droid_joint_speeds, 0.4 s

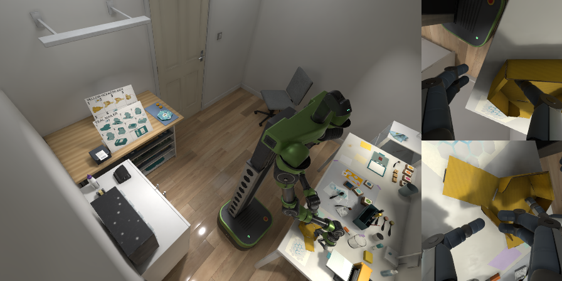R joints -32 19 61 -20 -69 -117, 491 40 813, -29 13 -95, -86 41 31, 20, tips 0 -19 129, 12 18 130, -12 17 130. L joints -26 -19 98 -16 -52 -117, 343 70 789, -9 -33 -94, 90 39 -22, 80, tips 0 49 145, 12 -48 147, -12 -48 147. Torso joints 743. Base. Camera 182 -910 2278, -44 48 -76, 65 75 10

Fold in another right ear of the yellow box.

[-0.05, 0.04, -0.10, 0.00, 0.06, 0.00, 0.84, 0.000, 0.000, 0.000, 0.000, 0.000, 0.000, 0.000, 0.000, 0.000, 0.00, 0.00, 0.00, 0.00, 0.00, 0.00, 0.29, 0.000, 0.000, 0.000, 0.000, 0.000, 0.000, 0.000, 0.000, 0.000, 0.000, 0.000, 0.000, 0.000]
